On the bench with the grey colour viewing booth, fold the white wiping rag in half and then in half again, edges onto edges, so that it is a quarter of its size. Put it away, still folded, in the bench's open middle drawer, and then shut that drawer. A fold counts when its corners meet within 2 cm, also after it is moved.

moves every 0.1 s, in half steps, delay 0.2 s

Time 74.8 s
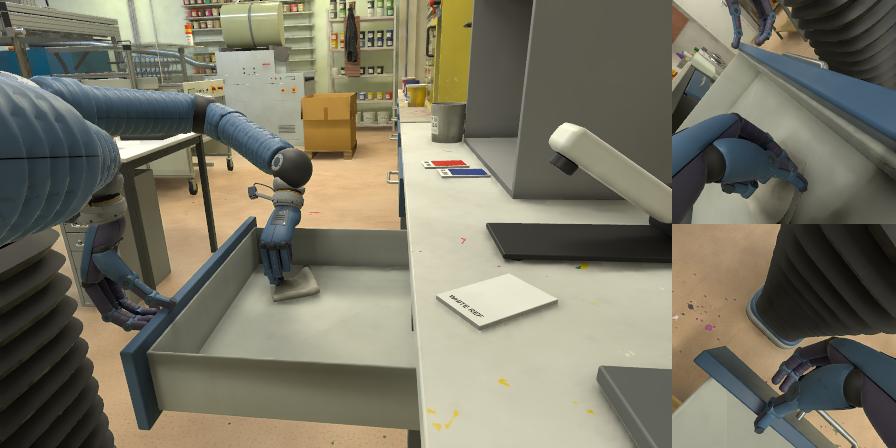C520 R433579387566575492425566509040t515514644i523569642m506569642r490570637e456501281 L468601452501600503522497598000t517469644i516448640m507463573r491466561e402525567

L488498497m500502502r500501503
L490496493t499500500i500499501m500502502r500501503
L494494492m500501502
L497492493i500499501m500501502r500500502
L499492492m500501502
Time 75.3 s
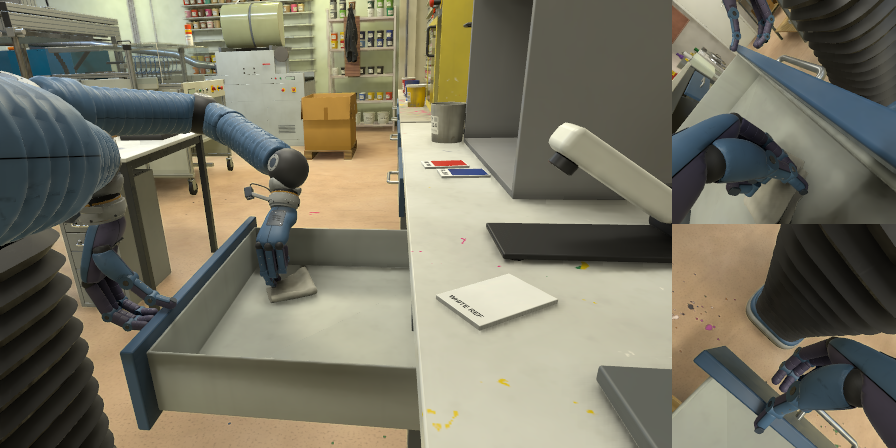C520 R433579387566575492425566509040t515514644i523569642m506569642r490570637e456501281 L466601451501600503522497598001t516471644i515447641m506465575r491468567e402525567

hold
Lm500501502
hold
hold
L499482498t499500500i500499500r500501501
L499468498t499503500i500497500
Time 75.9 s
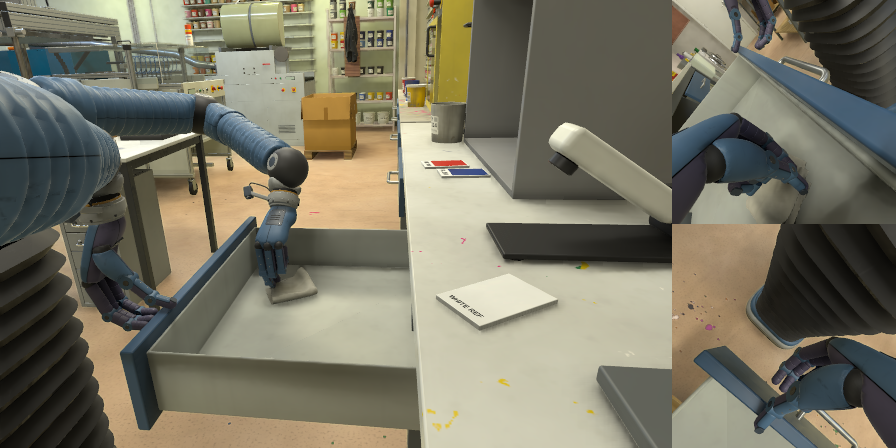C520 R433579387566575492425566509040t515514644i523569642m506569642r490570637e456501281 L466600450501600503522497598001t516471644i515446642m506465577r491468568e402526567

L497462499t499506500i500494500m500501504r500501502
L497468499t499507500i500493500
L499478498m500500502
Lt498503500m500500502
hold
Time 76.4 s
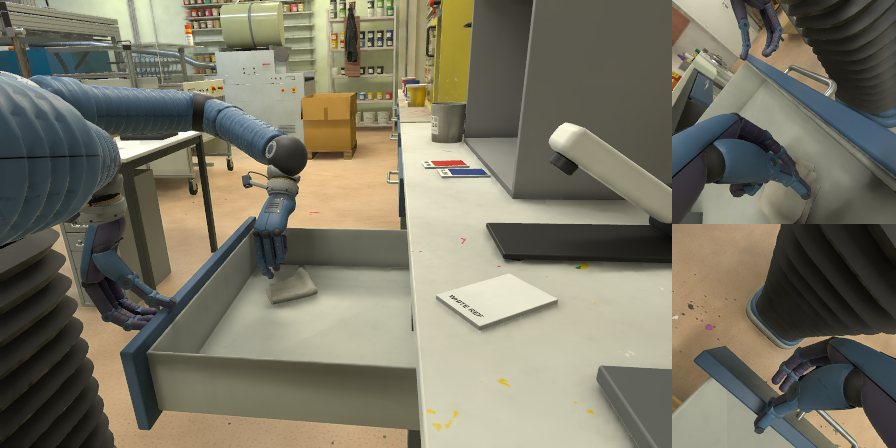C520 R433579387566575492425566509040t515514644i523569642m506569642r490570637e456501281 L466593450501600503522497598011t516478644i515438642m506466579r491469570e402524567

hold
Lt498504500i502503501
hold
Li502503501
Li502504500
Li502505500
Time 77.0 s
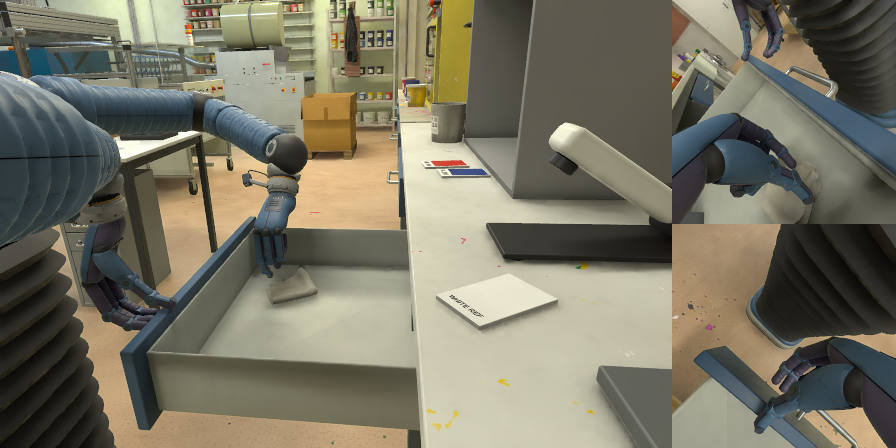C520 R433579387566575492425566509040t515514644i523569642m506569642r490570637e456501281 L466593450501600503522497598014t516482645i517440643m506466579r491469570e402524567

Li502505499
Li501504499
Li501503499
Li501502500
Li501501500
Li502500500
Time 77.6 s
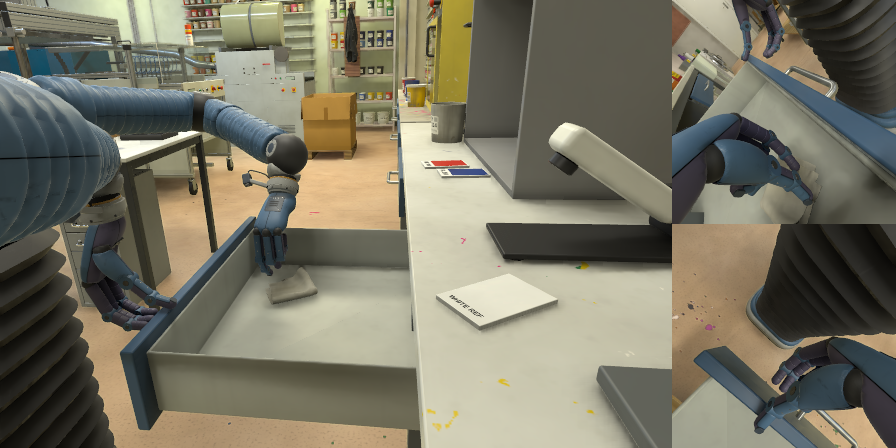C520 R433579387566575492425566509040t515514644i523569642m506569642r490570637e456501281 L466593450501600503522497598011t516482645i521448642m506466579r491469570e402524567

hold
L497498497500502500500
L496504495500512500500i501500500
L495510494502520499500
L495512494502522499500
L495512494500518500500
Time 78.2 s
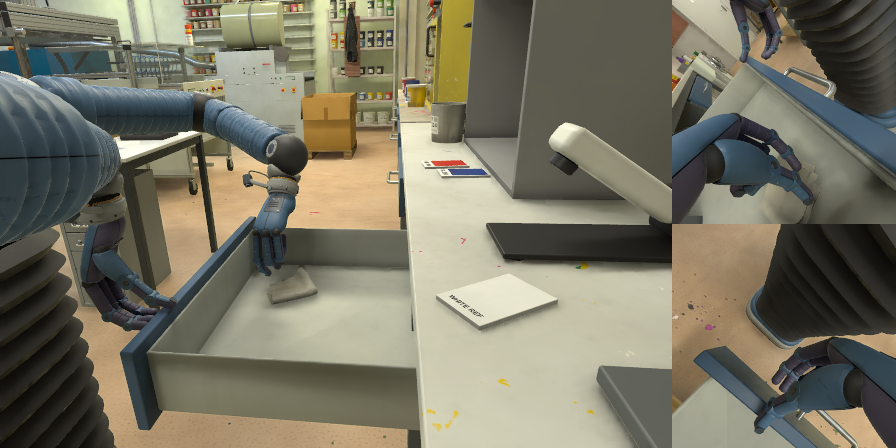C520 R433579387566575492425566509040t515514644i523569642m506569642r490570637e456501281 L466594450501600503525497597011t516482645i523448642m506466579r491469570e403524567

L496512495500512500500e516504491
L497514497
L499512498
L497512499
L497512499
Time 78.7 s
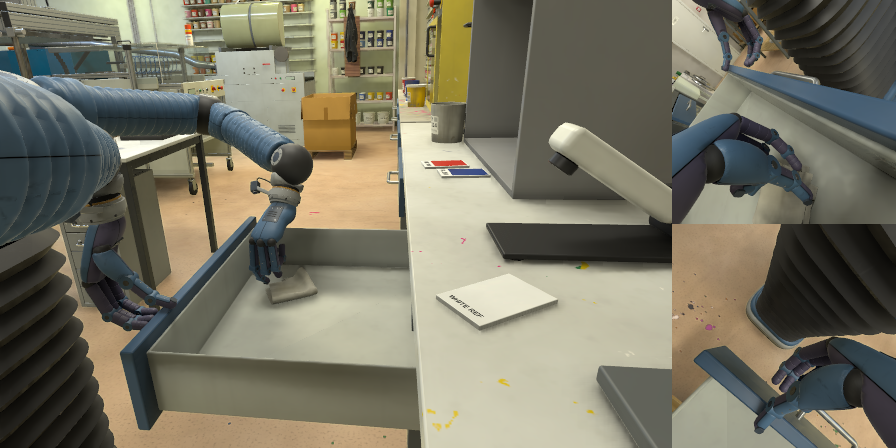C520 R433579387566575492425566509040t515514644i523569642m506569642r490570637e456501281 L465598449502600503538496592011t516482645i523448642m506466579r491469570e406526565

L499512498
hold
hold
L497504499502500499500
L497504499504500498500
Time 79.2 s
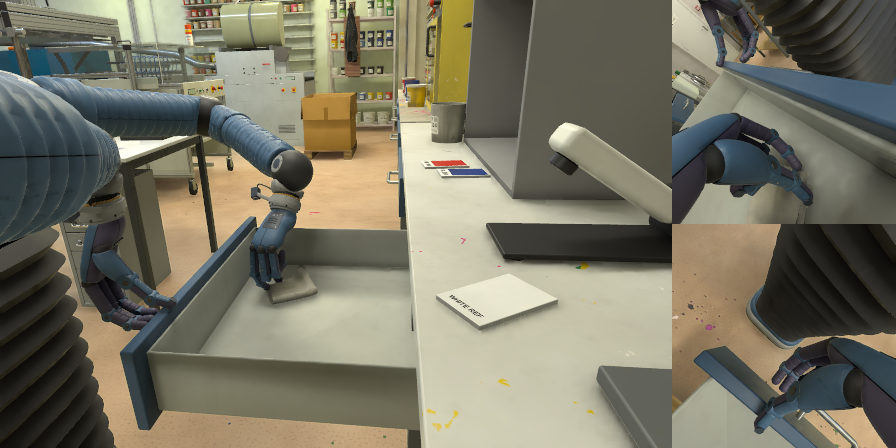C520 R432579387566575492425566509040t515514644i523569642m506569642r490570637e456501281 L465601449502600503538496592011t516483644i523448642m506466579r491469570e407527564

hold
hold
L500504500t500491500
Lt500490500
Lt500490500
Lt500492500
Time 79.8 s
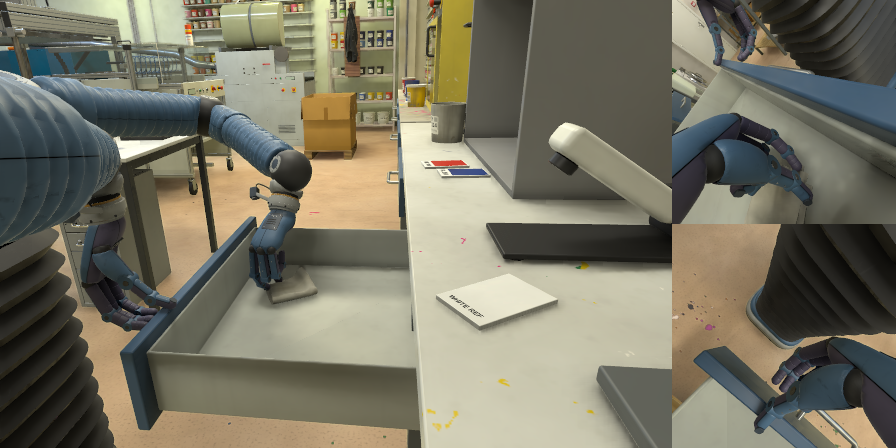C520 R433579387566575492425566509040t515514644i523569642m506569642r490570637e456501281 L465602449503600505538494592010t516482644i523449642m506466579r491469570e407527564

hold
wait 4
Lt501489499
hold
Lt501489499
hold
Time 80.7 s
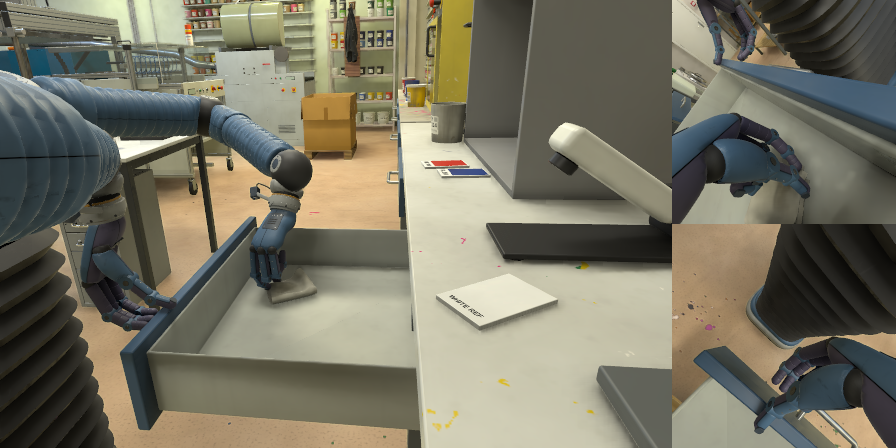C520 R433579387566575492425566509040t515514644i523569642m506569642r490570637e456501281 L466601449503600505538494592002t517474644i523448642m506465579r491469570e407527564

hold
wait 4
L497500497
L497494497
L497492499
L497488499
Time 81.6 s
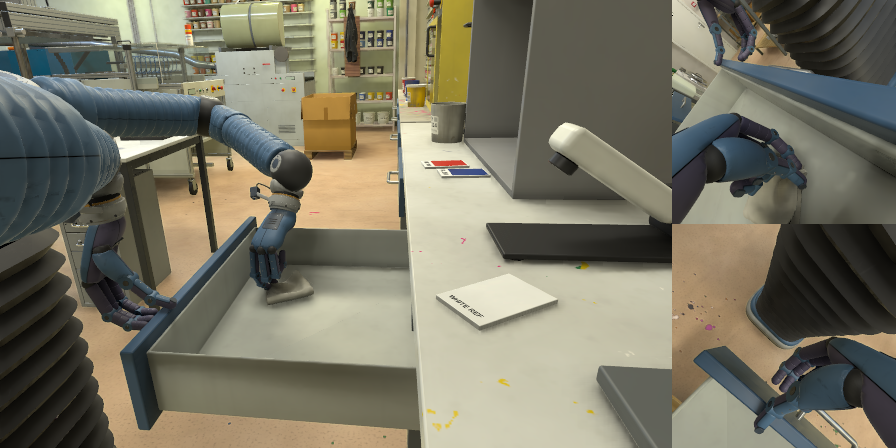C520 R433579387566575492425566509040t515514644i523569642m506569642r490570637e456501281 L465601449503600505538494592000t518465644i523448642m506465580r491469570e407527564

Lt499499500
hold
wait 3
Lt498510501i500496500
hold
Lt498510500
